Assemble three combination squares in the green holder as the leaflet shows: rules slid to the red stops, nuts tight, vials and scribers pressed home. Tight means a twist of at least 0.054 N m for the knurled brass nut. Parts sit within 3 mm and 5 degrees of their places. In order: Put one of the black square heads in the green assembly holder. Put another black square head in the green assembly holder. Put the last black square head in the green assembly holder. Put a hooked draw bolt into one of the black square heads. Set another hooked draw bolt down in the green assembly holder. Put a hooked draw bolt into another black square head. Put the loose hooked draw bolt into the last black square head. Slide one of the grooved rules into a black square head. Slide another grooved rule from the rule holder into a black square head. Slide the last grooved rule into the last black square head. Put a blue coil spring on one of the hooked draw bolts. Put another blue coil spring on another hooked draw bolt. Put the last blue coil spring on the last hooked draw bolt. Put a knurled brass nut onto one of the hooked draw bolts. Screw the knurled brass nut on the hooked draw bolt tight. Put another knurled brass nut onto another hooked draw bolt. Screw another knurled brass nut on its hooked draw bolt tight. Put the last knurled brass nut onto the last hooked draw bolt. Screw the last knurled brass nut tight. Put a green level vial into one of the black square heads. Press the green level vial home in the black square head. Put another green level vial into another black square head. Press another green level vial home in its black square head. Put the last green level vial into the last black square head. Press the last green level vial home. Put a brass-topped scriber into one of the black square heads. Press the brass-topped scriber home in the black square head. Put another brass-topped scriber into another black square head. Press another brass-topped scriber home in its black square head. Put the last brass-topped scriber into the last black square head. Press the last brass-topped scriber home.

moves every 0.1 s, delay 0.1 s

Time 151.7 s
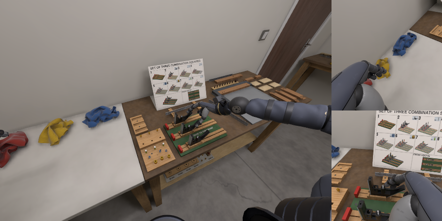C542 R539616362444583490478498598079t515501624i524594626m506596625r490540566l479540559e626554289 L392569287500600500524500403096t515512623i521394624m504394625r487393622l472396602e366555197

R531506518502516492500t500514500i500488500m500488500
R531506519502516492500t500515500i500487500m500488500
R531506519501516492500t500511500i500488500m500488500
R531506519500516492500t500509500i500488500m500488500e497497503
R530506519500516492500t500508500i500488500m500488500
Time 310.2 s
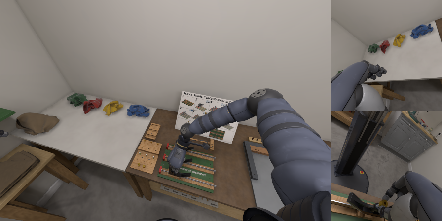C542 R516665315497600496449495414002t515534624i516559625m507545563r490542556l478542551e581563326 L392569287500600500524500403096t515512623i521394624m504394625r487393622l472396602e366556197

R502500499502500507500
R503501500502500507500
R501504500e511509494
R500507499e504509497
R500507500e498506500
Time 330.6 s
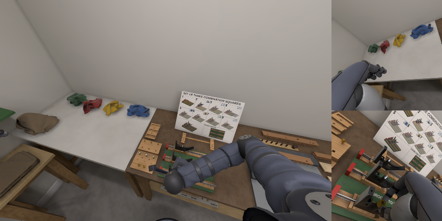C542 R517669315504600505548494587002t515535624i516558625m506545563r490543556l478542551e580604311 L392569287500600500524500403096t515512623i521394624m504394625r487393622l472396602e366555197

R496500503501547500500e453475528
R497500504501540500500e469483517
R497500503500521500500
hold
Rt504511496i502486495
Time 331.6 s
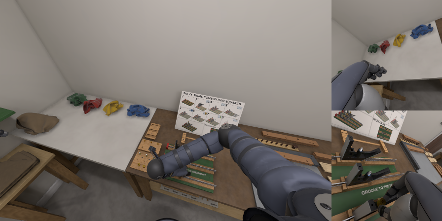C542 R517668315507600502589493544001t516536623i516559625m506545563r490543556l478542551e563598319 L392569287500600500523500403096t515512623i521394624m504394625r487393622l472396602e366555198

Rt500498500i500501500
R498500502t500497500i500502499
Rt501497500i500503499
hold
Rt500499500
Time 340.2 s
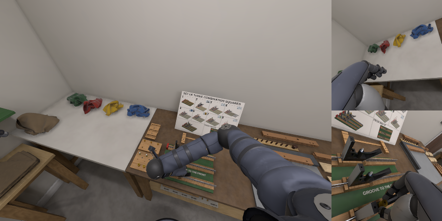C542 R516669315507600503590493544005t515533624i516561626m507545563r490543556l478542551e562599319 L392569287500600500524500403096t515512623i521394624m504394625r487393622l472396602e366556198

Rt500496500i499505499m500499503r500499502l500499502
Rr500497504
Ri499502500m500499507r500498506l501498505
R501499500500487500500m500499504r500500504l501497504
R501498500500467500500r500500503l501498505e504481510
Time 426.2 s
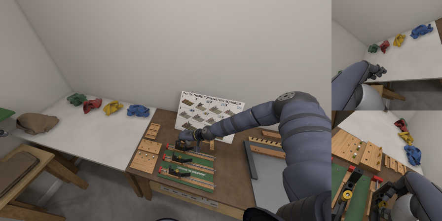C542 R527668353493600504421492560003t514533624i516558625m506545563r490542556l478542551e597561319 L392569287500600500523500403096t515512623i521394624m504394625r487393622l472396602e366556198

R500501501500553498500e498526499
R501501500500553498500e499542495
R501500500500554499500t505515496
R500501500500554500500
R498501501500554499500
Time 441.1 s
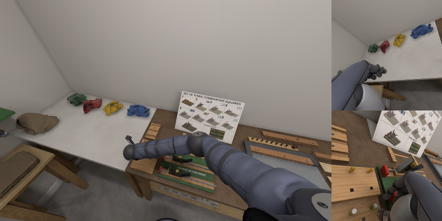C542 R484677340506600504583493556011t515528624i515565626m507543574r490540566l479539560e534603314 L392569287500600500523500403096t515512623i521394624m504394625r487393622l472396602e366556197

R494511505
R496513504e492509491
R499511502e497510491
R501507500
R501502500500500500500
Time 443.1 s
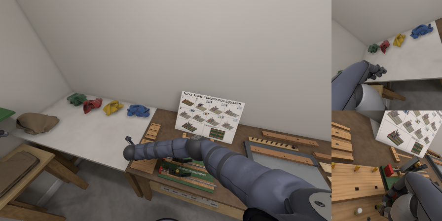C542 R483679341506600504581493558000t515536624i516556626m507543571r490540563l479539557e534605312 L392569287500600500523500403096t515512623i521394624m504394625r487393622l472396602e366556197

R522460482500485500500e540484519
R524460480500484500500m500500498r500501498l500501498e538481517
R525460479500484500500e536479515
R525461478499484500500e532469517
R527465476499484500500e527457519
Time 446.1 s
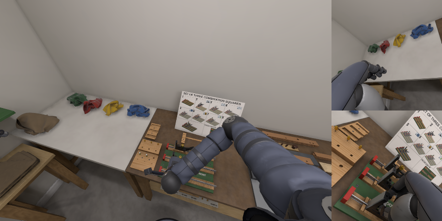C542 R510670317503600507527492596000t515536624i516555626m507543567r490541559l478541554e567591323 L392569287500600500524500403096t515512623i521394624m504394625r487393622l472396602e366556198

hold
R500500500
Rt501504499i501495499
Rt500501499i500498499
Rt500499500i500501500
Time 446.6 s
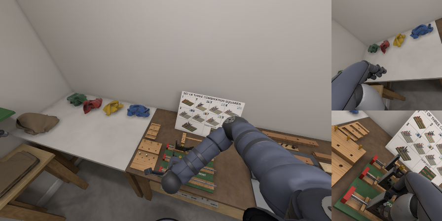C542 R511670317503600507527492596000t516536625i516556626m507544566r490542559l478541554e567591323 L392569287500600500524500403096t515512623i521394624m504394625r487393622l472396602e366556198

Rt500498500i500502500
Rt500497500i500504500
Rt500496500i500504500
Rt500496500i499507500m500499503r500500502l500499502
Ri499505500m500499505l501499504
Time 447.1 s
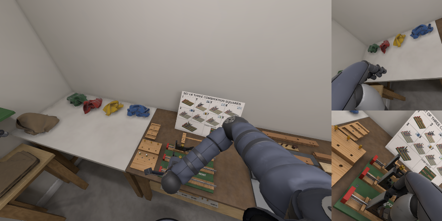C542 R511670317503600507527492596004t516532624i516559626m507544566r490542559l478541554e567591322 L392569287500600500524500403096t515512623i521394624m504394625r487393622l472396602e366556198

hold
Rm500500505r500500502l501499504
R500498500m500500502r500500502l500500502
R500492499m499500502r500500502l500500502
R500486498m499500501r500500502
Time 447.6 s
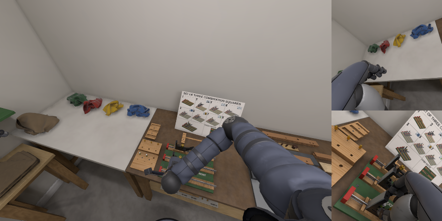C542 R511670317503600507527492596009t516530624i515564626m507543573r490542563l479539559e567591322 L392569287500600500524500403096t515512623i521394624m504394625r487393622l472396602e366556197

R498489493
R497496487500501501500m500500501
R498503488r500499501
R498506494e495504499
R499507498499500500500e496501500
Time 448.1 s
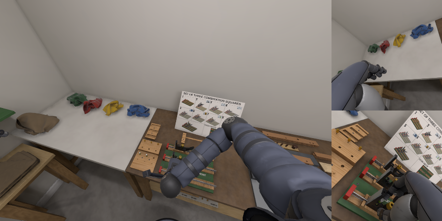C542 R510667313502600507528492596009t516530624i515564626m506543574r490542565l478539560e566592322 L392569287500600500524500403096t515512623i521394624m504394625r487393622l472396602e366556198

R500506499r500499501
R501509499
R501511499
R501512498
R501514498
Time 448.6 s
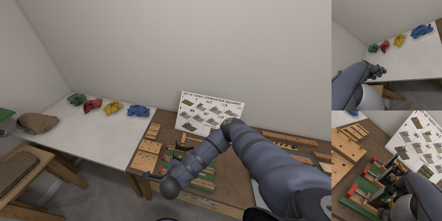C542 R509668313502600508528491596009t516530624i515563625m506543574r490540566l479539560e565593323 L392569287500600500524500403096t515512623i521394624m504394625r487393622l472396602e366556198

R501515498
hold
hold
R502498500496498500500
R503481503496496500500e509483507
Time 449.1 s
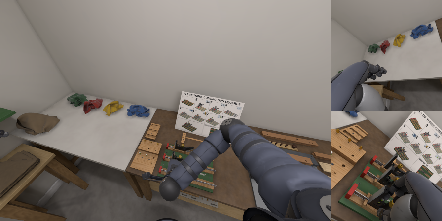C542 R509668314502599510528490595009t516530624i515563625m506543574r490540566l479539560e564593323 L392569287500600500524500403096t515512623i521394624m504394625r487393622l472396602e366556198

R503466516498491500500e516466512
R503462525499486500500e523455512
R495469533500483500500
R485480538500483500500
R476492540499483500500e503476504
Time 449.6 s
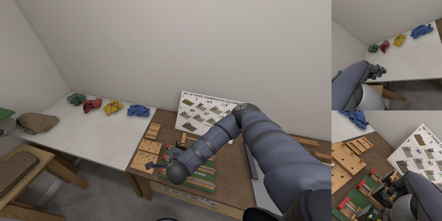C542 R509653322501600507509493599009t516530624i515564626m506543574r490540566l479539560e573576327 L392569287500600500523500403096t515512623i521394624m504394625r487393622l472396602e366556198

R470502539500483500500e494483505
R466510535500483500500e485494504
R465517530500483500500e481500504
R464522524500483501500e477506503
R464526519500483501500e476513501
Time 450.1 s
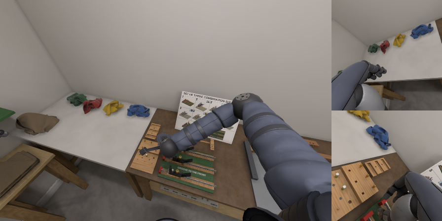C542 R493655342499600506477494597009t516530624i515564626m506543574r490540566l479539560e569569329 L392569287500600500524500403096t515512623i521394624m504394625r487393622l472396602e366556197

R464531513500483501500e474518499
R466535506501483501500e470519498
R473536498501486501500
R481533492500489500500
R491521492500494500500
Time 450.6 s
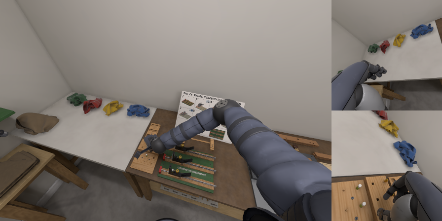C542 R475671348497600506449493586009t516530624i515564626m506543574r490540566l479539560e555577328 L392569287500600500524500403096t515512623i521394624m504394625r487393622l472396602e366556197

R497508496
hold
hold
hold
hold
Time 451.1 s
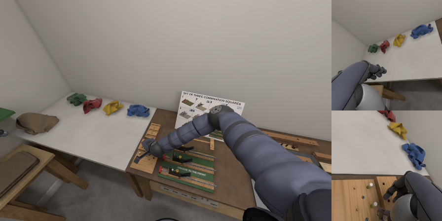C542 R472677347496600506444493583009t516530624i515564626m506543574r490540566l479539560e552581327 L392569287500600500523500403096t515512623i521394624m504394625r487393622l472396602e366556198

R496506497
R493511495
R495513496
R498511499
R500507499
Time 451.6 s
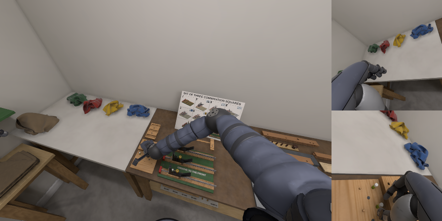C542 R471681345497600506444493583009t516530624i515564626m506543574r490540566l479539560e550585326 L392569287500600500524500403096t515512623i521394624m504394625r487393622l472396602e366556198

hold
hold
R500500500
Rt499504500i500495500
Rt499505500i500494500
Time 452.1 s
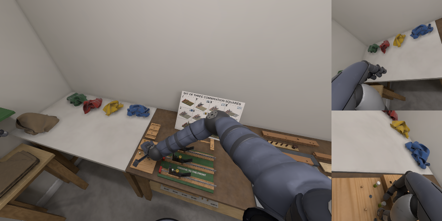C542 R471682345496600506444493583009t516530624i515564626m506543574r490540566l479539560e550586325 L392569287500600500524500403096t515512623i521394624m504394625r487393622l472396602e366556198

Rt500505500i501494500
Rt500505500i501494500
Rt500505500i501494500
Rt500505500i500494500
Rt500503499i500495498
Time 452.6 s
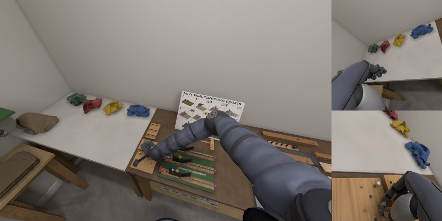C542 R470682345496600506444493583000t515536625i516557627m506543574r490540566l479539560e550586325 L392569287500600500524500403096t515512623i521394624m504394625r487393622l472396602e366556198

Rt501506498i501493497m500500497r500500497l500500498
R501499500t501506497l501500497
R502492500500501500500i501495498m500500497r500500497
R504482500500503501500m500500497r500500497l501501497
R513472498500508500500
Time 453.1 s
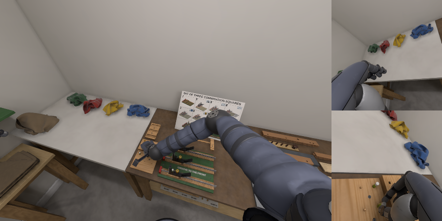C542 R471680345496600506445493583000t515536624i516556626m506543571r490540563l479539557e551585326 L392569287500600500524500403096t515512623i521394624m504394625r487393622l472396602e366556198

R523466496499514500500m500500497r500501497l500500498
R529465494499516500500m500500497l500501498
R531465495499517500500e524483503
R533465495499517500500e523481502
R534467494499517500500e524481501
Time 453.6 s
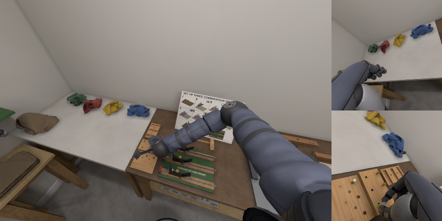C542 R484662343497600506469494595000t515536624i516556626m506544567r490541560l479541554e562577328 L392569287500600500523500403096t515512623i521394624m504394625r487393622l472396602e366556198

R535469494500517499500
R536471493500517499500
R539475493499517500500
R541483493499518500500e528492494
R539502493499518500500e520502493
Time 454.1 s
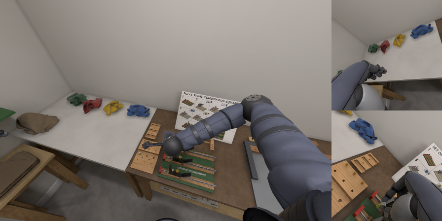C542 R505646339498600506501494600000t515536624i516556626m506544567r490541560l479541554e577570327 L392569287500600500524500403096t515512623i521394624m504394625r487393622l472396602e366556198

R533521494499517500500e512513493
R520533496499514500500
R508535499500511499500
R501523500500507499500
hold
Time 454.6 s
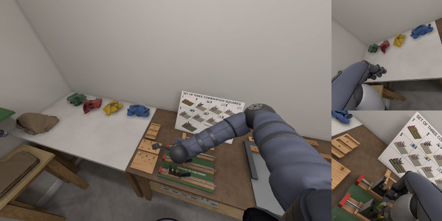C542 R516659336500600505527496596000t515536624i516556626m506544567r490541560l479541554e582577324 L392569287500600500524500403096t515512623i521394624m504394625r487393622l472396602e366556198

R500500500
hold
R501502500
R500511500501500498500
R500520499502500497500e487510501
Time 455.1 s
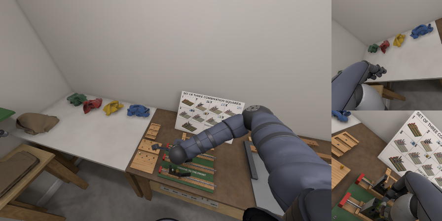C542 R516660337500600505528495596000t515536624i516556626m506544567r490541560l479541554e581578324 L392569287500600500523500403096t515512623i521394624m504394625r487393622l472396602e366556198

R500518499502500498500e489509500
R500511500
hold
hold
R500500500
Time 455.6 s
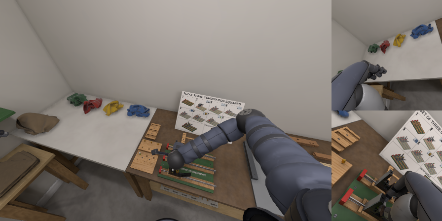C542 R516667337503600507528492596000t515536624i516556626m506544567r490541560l479541554e577583323 L392569287500600500524500403096t515512623i521394624m504394625r487393622l472396602e366556197

hold
hold
R500504500
R501508499
R501508499
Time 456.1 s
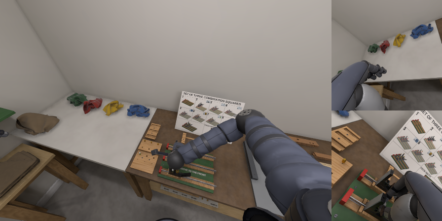C542 R516668337503600507528492596000t515536624i516556626m506544567r490541560l479541554e577583323 L392569287500600500524500403096t515512623i521394624m504394625r487393622l472396602e366556197

R500506500
hold
hold
hold
Rt500503499i500497499
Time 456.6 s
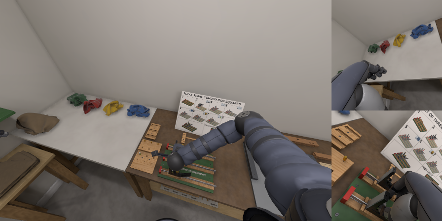C542 R516670336503600507528492596000t515536624i516556626m506544567r490541560l479541554e577585323 L392569287500600500524500403096t515512623i521394624m504394625r487393622l472396602e366556197

Rt500501500i500499500
Rt500498500i500502500
Rt500497500i500503500
Rt500496500i500504500
Rt500495500i499507500m500500502r500500502l500499501
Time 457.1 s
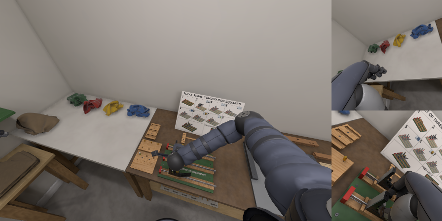C542 R516670336503600507528492596002t515533624i516558626m506544567r490541560l479541554e577585323 L392569287500600500524500403096t515512623i521394624m504394625r487393622l472396602e366556197

Rt500497500m500501503r500500503l500498503
Rm500501504r500500504l500499504
Rm500501503l501499504
Rm500500502r500500502l500500502
R500496500m500500502r500500502l500500502
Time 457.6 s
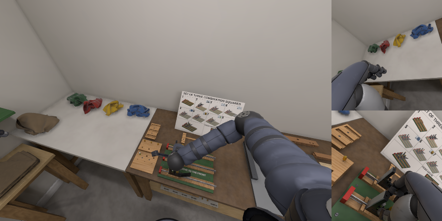C542 R516670336503600507528492596009t515530624i515564626m506545571r490541564l479539558e577585323 L392569287500600500524500403096t515512623i521394624m504394625r487393622l472396602e366556197

R500488499l500500501
R499486495m500500502r500500502
R497492489
R497500487500499501500m500499501
R498505491m500499501e497503500
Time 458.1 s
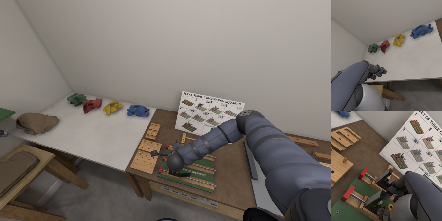C542 R515666333503600507527493596009t515530624i515564626m506544573r490541566l478539559e577583323 L392569287500600500524500403096t515512623i521394624m504394625r487393622l472396602e366556197

R499507496
R499507499
R500508499499500500500
R500509499
R500511498
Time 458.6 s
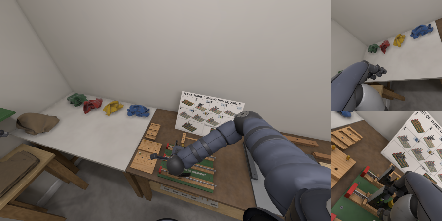C542 R515668333502600508527492596009t515530624i515564625m506543574r490541566l478539559e576585324 L392569287500600500523500403096t515512623i521394624m504394625r487393622l472396602e366556198

R500514498
R500515498
hold
hold
R500495498496498500500e503493502
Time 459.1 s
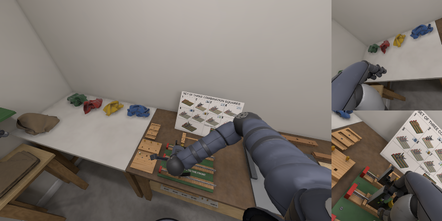C542 R515668333502599510528490596009t515530624i515564625m506543574r490541566l478539559e575586324 L392569287500600500524500403096t515512623i521394624m504394625r487393622l472396602e366556199

R499475498496497500500i500500501e508481505
R497455503498494500500i500499500e512470506
R495446501499491500500e513465506
R490444501500490500500e509464506
R484447504500490500500e502468505
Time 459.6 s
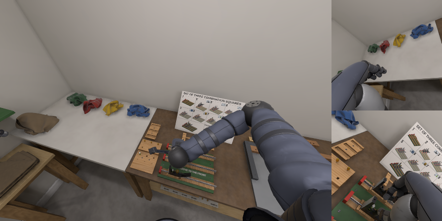C542 R513649332501600507517493598009t515530624i515564626m506543574r490541566l478539559e580574325 L392569287500600500523500403096t515512623i521394624m504394625r487393622l472396602e366555197

R474455509499490500500e491472506
R464465513499489500500e483476508
R455480516500489500500e472485509
R451496517500490500500e465496508
R451512516500490500500
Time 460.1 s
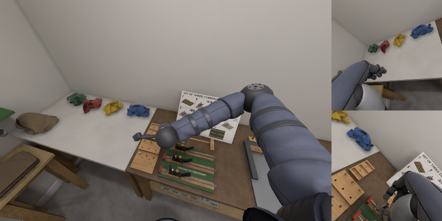C542 R495630338500600507497493600009t515530624i515564626m506543574r490541566l478539559e573560329 L392568287500600500523500403096t515512623i521394624m504394625r487393622l472396602e366556198

R454524515500490501500
R458533514501490501500
R462539513501490501500e469522498
R467544511500489501500e472522496
R472547509500489500500e476525494
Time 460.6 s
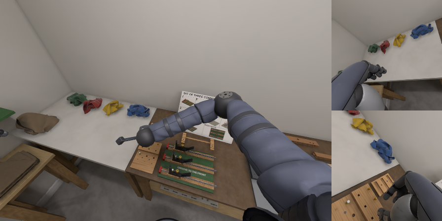C542 R471646346499600506479494597009t515530624i515564626m506543574r490541566l478539559e554569330 L392569287500600500524500403096t515512623i521394624m504394625r487393622l472396602e366556198

R478551507501490500500e480529492
R483553505501490501500e483531490
R490552503500491501500e488530489
R496546501500493501500e491527489
R500529500e496517493
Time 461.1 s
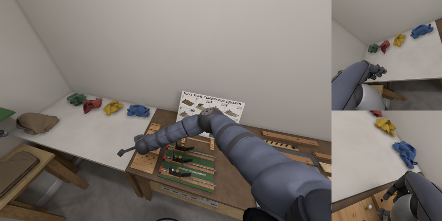C542 R461672349498600506461494592009t515530624i515564626m506543574r490541566l478539559e543583326 L392569287500600500524500403096t515512623i521394624m504394625r487393622l472396602e366556198

hold
R501502500501499500500
hold
R501500500500500500500
R500501499
R497506499
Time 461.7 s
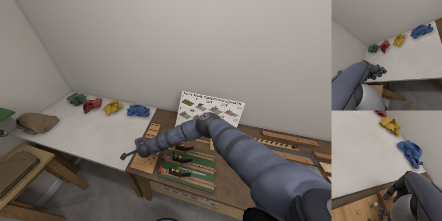C542 R461677349497600506459493591009t515530624i515564626m506543574r490541566l478539559e542587324 L392569287500600500524500403096t515512623i521394624m504394625r487393622l472396602e366556198

R493512498500501500500
R495514498
R498513498
R500507500
hold
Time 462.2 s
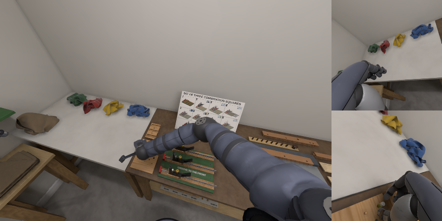C542 R459682349497600506460493591009t515530624i515564626m506543574r490541566l478539559e539592322 L392569287500600500524500403096t515512623i521394624m504394625r487393622l472396602e366556198

hold
hold
R500500500t500503500i500495500
Rt500504500i501494500
Ri501494500
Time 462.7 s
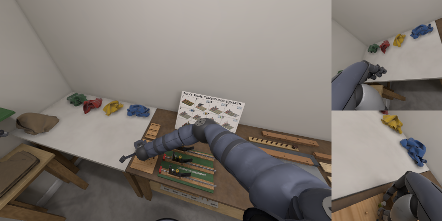C542 R459683349497600506460493591006t515531624i515562626m506543574r490541566l478539559e539592321 L392569287500600500523500403096t515512623i521394624m504394625r487393622l472396602e366556198

Rt500504500i501494500
Rt500503500i501494500
Rt500504500i501494499
Rt500501500i500496499
Rt501505498i501493497m500500498r500500498l501500499
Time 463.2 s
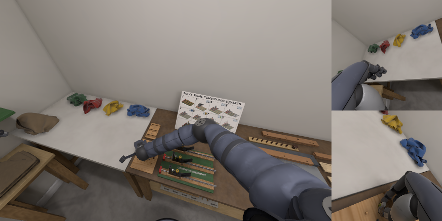C542 R459683349497600506460493591000t515534625i517555626m506543574r490541566l478539559e539592321 L392569287500600500524500403096t515512623i521394624m504394625r487393622l472396602e366556198

R501499500t501506498m500500497r500500497l501500497
R501491500t501508498i501493498m500500497
R503481500500502500500t500508498m500500497r500500497e505486507
R513471502500506500500t500507498m500500497r500500497l500500498e513480511
R524464503500510500500m500500497e523479512
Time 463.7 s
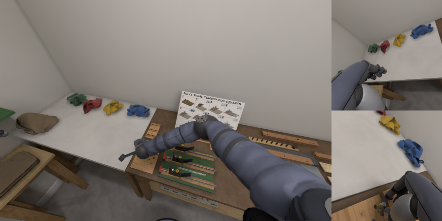C542 R460677349497600507462493592000t515535624i516555626m506543570r490541563l479539556e540589323 L392569287500600500524500403096t515512623i521394624m504394625r487393622l472396602e366556197

R532463504500511500500e529477512
R536465504500512500500m500501498r500501498l500501499e531477510
R539467504500512499500e532480507
R540469505500512499500e534480505
R542471505500512500500e534482502
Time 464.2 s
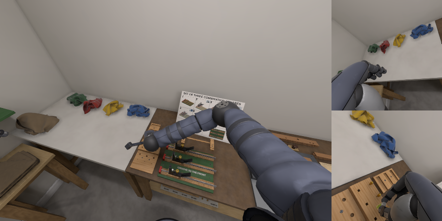C542 R479658351499600508482492598000t515535624i516555626m506544567r490541560l479540554e555578328 L392569287500600500523500403096t515512623i521394624m504394625r487393622l472396602e366556197

R543473505500512500500e535482500
R545476505499512499500e534482498
R546480505499512499500
R548486506500512500500
R548494506500512500500e535493490
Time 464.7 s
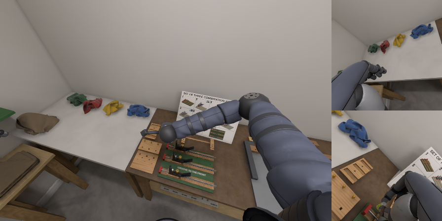C542 R503645353500600507505493600000t515535624i516555626m506544567r490541560l479540554e575568328 L392569287500600500524500403096t515512623i521394624m504394625r487393622l472396602e366556198

R543509505500512499500
R536525504500512499500
R523536502500510499500
R510537501500508500500e493519499
R502523500e491511501
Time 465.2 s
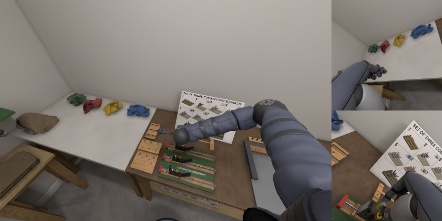C542 R522655355502600507525493596000t515535624i516555626m506544567r490541560l479540554e587572323 L392569287500600500524500403096t515512623i521394624m504394625r487393622l472396602e366556198

R500508500e497504500
hold
hold
R500510500501500500500
R500520501
